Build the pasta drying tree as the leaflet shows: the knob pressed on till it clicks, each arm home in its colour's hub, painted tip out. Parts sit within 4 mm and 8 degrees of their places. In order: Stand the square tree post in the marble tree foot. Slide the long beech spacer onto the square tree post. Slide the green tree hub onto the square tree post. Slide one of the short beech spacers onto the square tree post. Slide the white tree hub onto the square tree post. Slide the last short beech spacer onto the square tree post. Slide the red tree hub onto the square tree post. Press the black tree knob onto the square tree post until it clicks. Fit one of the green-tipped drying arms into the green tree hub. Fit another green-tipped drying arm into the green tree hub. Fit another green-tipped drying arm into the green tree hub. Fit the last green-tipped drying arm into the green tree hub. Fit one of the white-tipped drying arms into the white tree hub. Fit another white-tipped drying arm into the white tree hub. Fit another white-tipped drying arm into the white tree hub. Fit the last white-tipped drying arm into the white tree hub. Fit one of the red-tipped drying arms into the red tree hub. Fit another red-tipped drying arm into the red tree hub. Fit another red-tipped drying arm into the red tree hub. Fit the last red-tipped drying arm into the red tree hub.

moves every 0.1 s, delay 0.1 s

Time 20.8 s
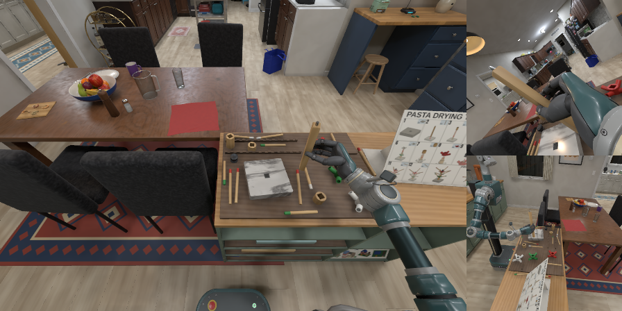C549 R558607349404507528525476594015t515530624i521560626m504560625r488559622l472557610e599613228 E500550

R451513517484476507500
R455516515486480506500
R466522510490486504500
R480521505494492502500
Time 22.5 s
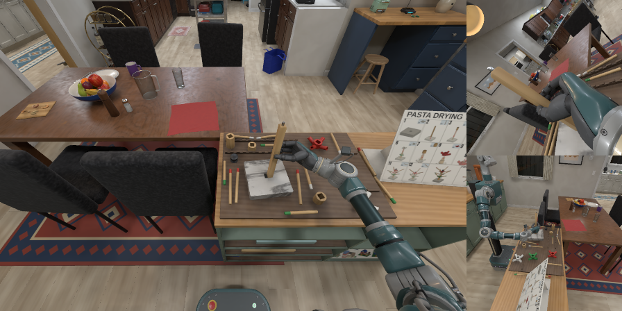C549 R536618356401499489489499599015t514530624i521560626m505561626r488559622l472556609e595614254 E500550

R495500500501499500500
hold
R500499499
hold
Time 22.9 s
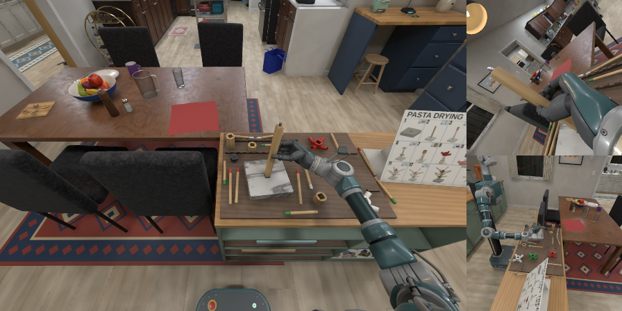C549 R535619356401499487487497599015t514530624i521560626m505561626r488560622l472556609e593615256 E500550

R499499499501501500500
R498499497
R498501496501501500500
R499505497
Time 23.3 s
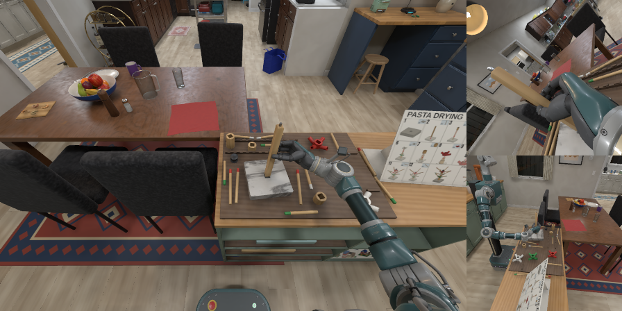C549 R535619356401499488488496599015t514530624i521560626m505561626r488560622l472556609e593616255 E500550

R499510498
R499512499t501517495l501500500
R499513499
R499513499
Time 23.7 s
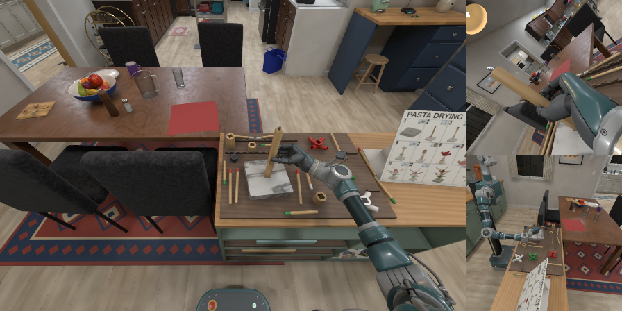C549 R535623355401499489489496599015t514530624i521560626m505561626r488559622l472556609e591617255 E500550

R499510498
hold
R499501499
R499500499500500499500e503497502
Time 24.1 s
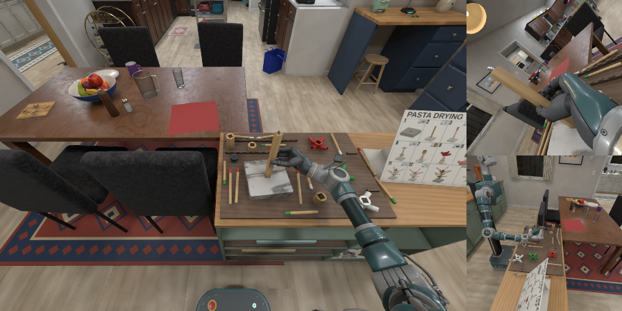C549 R535626355401499489489496599015t515530624i521560626m505561626r488559622l473556609e590618255 E500550

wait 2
Rt501513496i500492497r500497499l500501500
Rt500504499i500497499m500499500r500499500l500501500
R499500499t500499500i500501500m500501500r500501500
Rt500499500i500501500m500502500r500502500l500501500
Rt500499500i500502500m500502500r500502500l500502500
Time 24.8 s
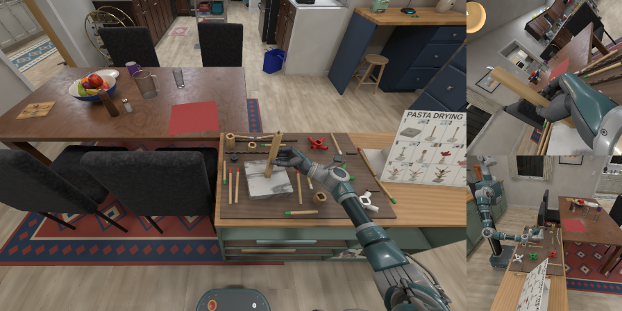C549 R535626355401500489489496599018t515528625i521561626m505561626r487560622l473557609e590618255 E500550

Rt500498500i500502500m500503500r500503500l500503500
Rt500495500i500507500m500506500r500507500l500508500
Rt500490500i500511500m500511500r500513499l498515501
Ri500511500m500511500r500512499l499515501
Rl500512500
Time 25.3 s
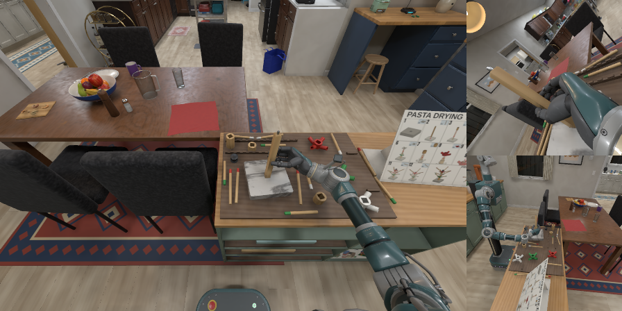C549 R535626355401500489489496599030t515523625i521568626m505568626r487568622l472566609e590618255 E500550

Rt500498500r500503500
hold
hold
hold
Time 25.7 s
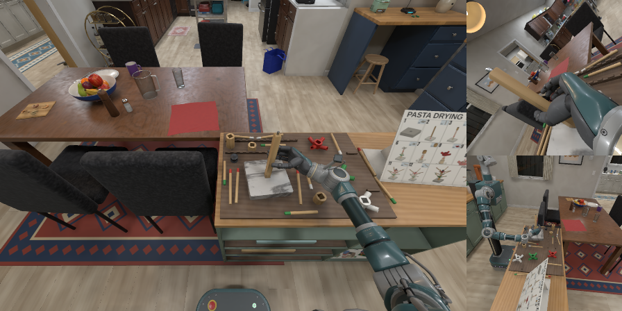C549 R535626355401500489489496599043t515518625i521575626m505576626r487576621l472578609e590618255 E500550

R501499499
R511499500
R524499502
R535499503
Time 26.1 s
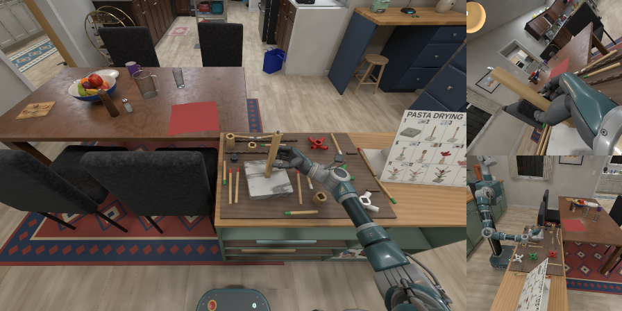C549 R536626355401500488488496599043t515518625i521575626m505576626r487576621l472578609e591617255 E500550

R537500504
R524500502
R509499501
hold
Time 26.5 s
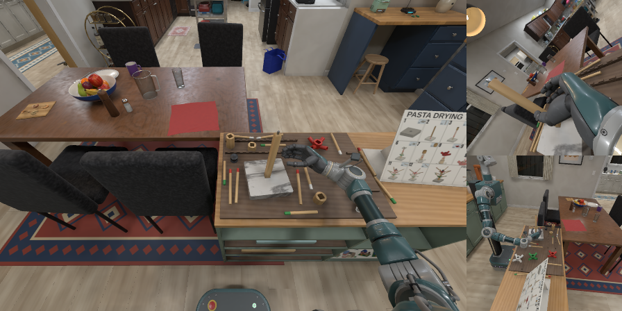C549 R549626357401499489489496599043t515518625i521575626m505576626r487576621l472578609e592615257 E500550

hold
hold
Ri500502500m499499499
Rt500493501i499509501m500490495r500494498l500499500
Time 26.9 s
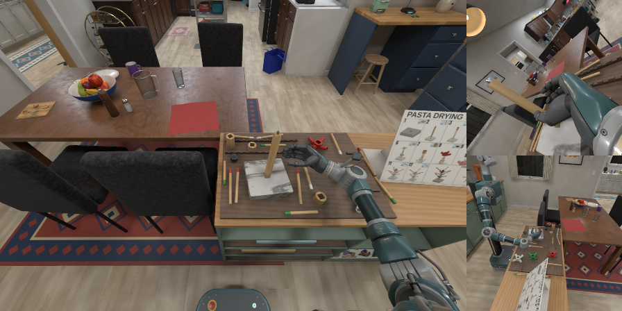C549 R550626357401500488489496599043t515518625i521575626m505576626r487576621l472578609e593615258 E500550

Rt500483501i497520501m500477479r501478487l503484497
Rt500475499i495523499m502471461r502467467l505468484
Rt500477497i495521496m502479456r502471453l506463462
Rt500485497i497512497m502491474r502487461l504478456
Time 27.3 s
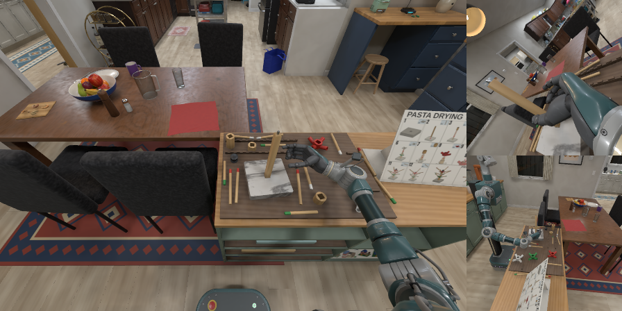C549 R550626357401500489489496599055t515503626i518594627m505552605r488554607l475561605e593615258 E500550

Rm500498490r501498478l502493471
Rm500500496l500500489
Rm500500496r500500497l501500498
R494495508497498499500t500511502i500495502r500500498l500501496
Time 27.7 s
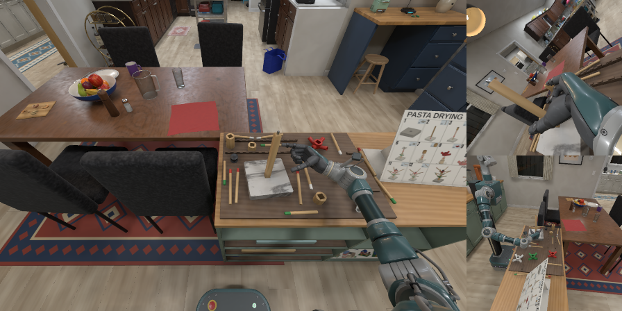C549 R550626357401500489489496599072t515488623i515606624m506543577r490540568l479538563e593615258 E500550

R486487524490494497500t500517502i500489502m500500499
R480481536482489494500t500516501i500489501
R480480537476486490500t500511500i500488500
R482482533473486486500t500509500i500489500
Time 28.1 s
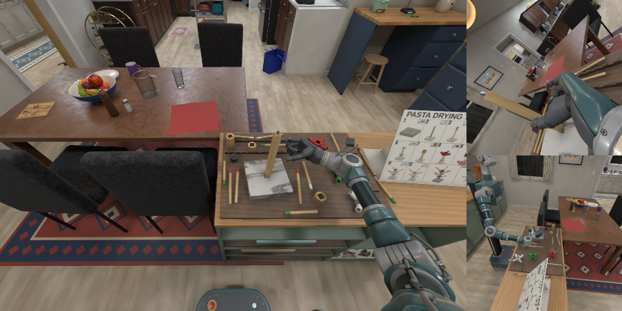C549 R545623365402501480481509598052t515503625i516595626m506543574r490540566l479539560e592610269 E500550

R484483529472488483500t500506500i500490500
R484483527473491480500t500507499i500496500m500500499r500500499
R484484525475494476500t500501500m500501500r499500500
R483485524478497473500t500501500i500497500m500500499r499500500
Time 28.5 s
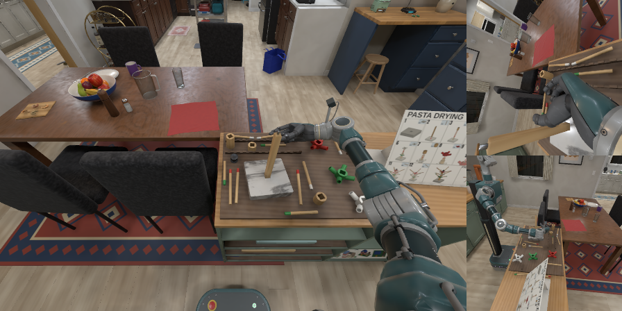C549 R539617377408511461471550582037t515511624i516584625m506543574r490540566l479539560e587593291 E500550

R482486523482501470500t500507500i500490500m500500498r500500499l500500499
R481488521486505468500t500502500i500498500m500499500r501500500l500499500
R480490519491508467500t500498500m500500501e476463522
R478493517497512467500r500500501l500500501e484471515
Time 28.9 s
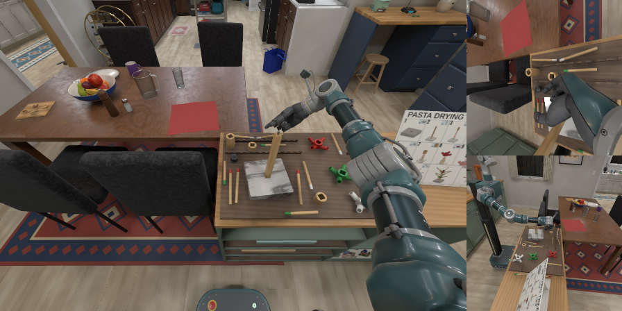C549 R534612386417535456498577564030t515516624i516578626m506544573r490540565l478539559e576576307 E500550

R476496515502514468500e488477510
R474502512508516470500
R473506509513518473500
R472511505518518476500
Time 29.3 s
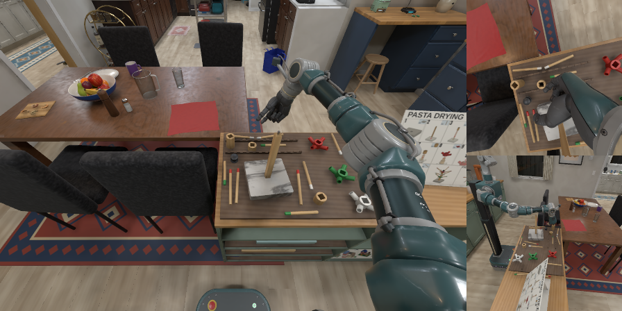C549 R526612394434569471543567560036t515511624i515582625m506544574r490540566l478539560e572566311 E500550

R471515502522518479500
R469519499525516483500
R468524497528515486500
R466529496529512490500
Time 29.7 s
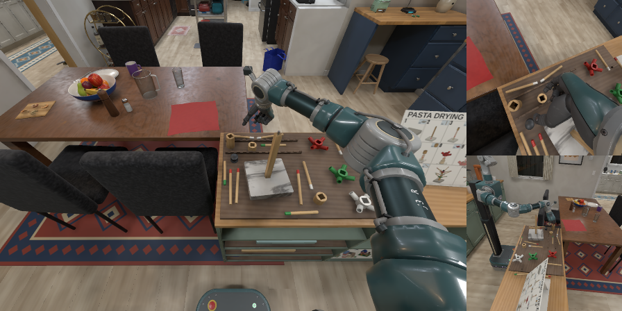C549 R516619397456589508573531560037t515511624i515582625m506544574r490540566l478539560e572566312 E500550

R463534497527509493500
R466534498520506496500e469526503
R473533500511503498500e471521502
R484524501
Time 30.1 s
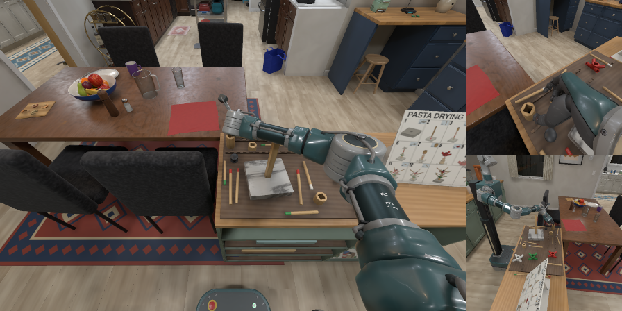C549 R503632398469584544583502556037t515511624i515582625m506544574r490540566l478539560e563576313 E500550

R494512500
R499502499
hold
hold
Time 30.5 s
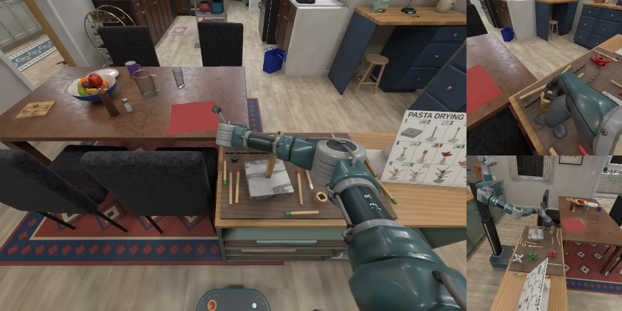C549 R499638398469583547583499555037t515511624i515582625m506544574r490540566l478539560e558580313 E500550

R505494496500509500500
R511490493500518500500
R514492490500525500500
R514498491500527500500e479503503
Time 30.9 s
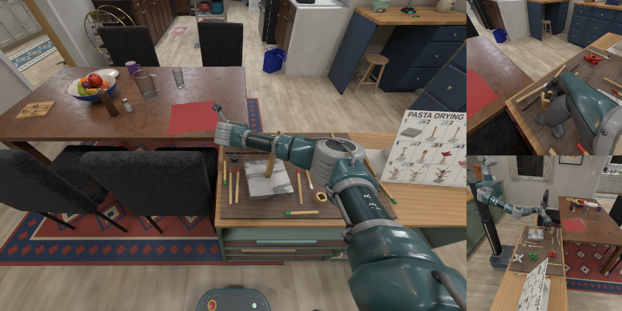C549 R502636397475583550589499546037t515511624i515582625m506544574r490540566l478539560e557580313 E500550

R513505491500526499500e476505502
R512508492500523499500e477506501
R508507494499514500500
R503502497500506500500
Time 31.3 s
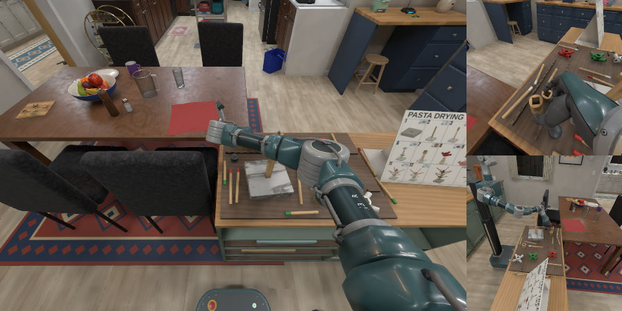C549 R508637395494582556599499512037t515511624i515582625m506544574r490540566l478539560e549582314 E500550

hold
hold
hold
R499511510
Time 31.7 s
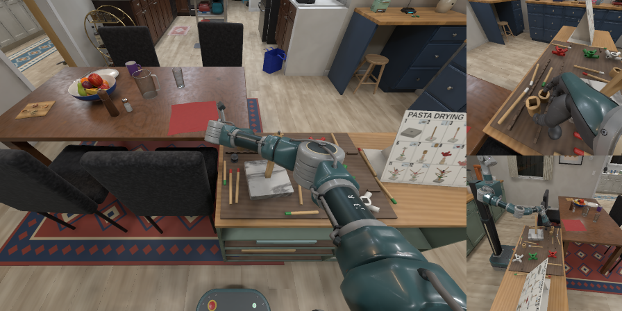C549 R509638394497582557600499507037t515511624i515582625m506544574r490540566l478539560e548582314 E500550

R500521518
R500527517
R499522509500499499500
R499514502
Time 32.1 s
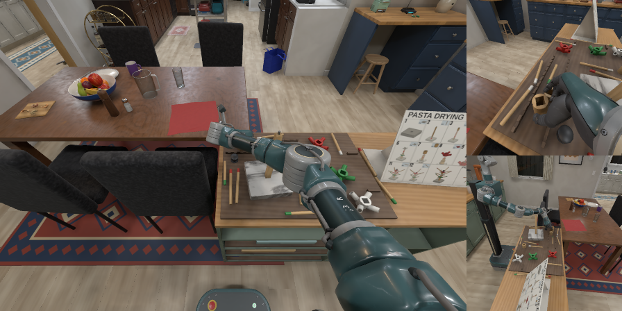C549 R509646400497583556600499507037t515511624i515582625m506544574r490540566l478539560e542585313 E500550

hold
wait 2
Rt500504500i499497500
Rt500506500i499495500
Ri500495500
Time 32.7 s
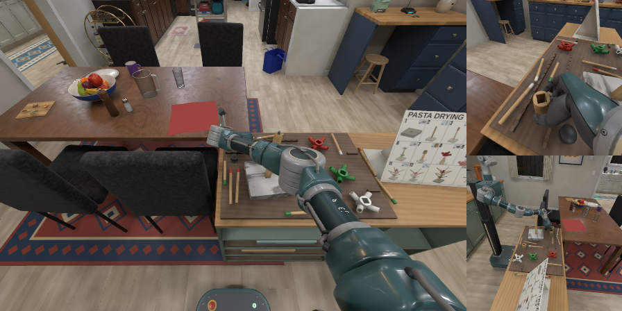C549 R509648400497583556600499508036t515512624i515582625m506544574r490540566l478539560e539586312 E500550

Rt500504500i500495500
Rt500504500i500495500
Rt500504500i500495500
Rt500504500i500495500
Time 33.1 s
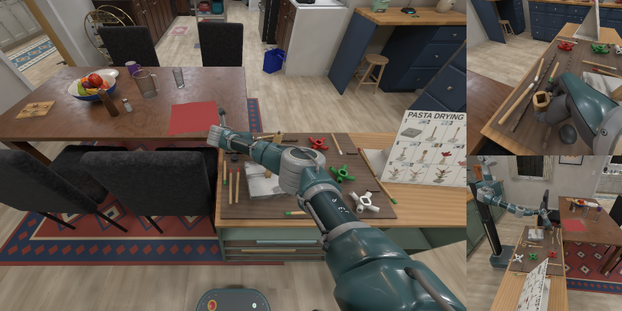C549 R509648400497583556600499508027t515518625i515575625m506544574r490540566l478539560e539586312 E500550

Rt500504500i500495500
Rt500501500i500498500
Rt501515497i502485497m500500498r500500498l501500498
Rt502529491i504471490m500500497r500500497l501500497
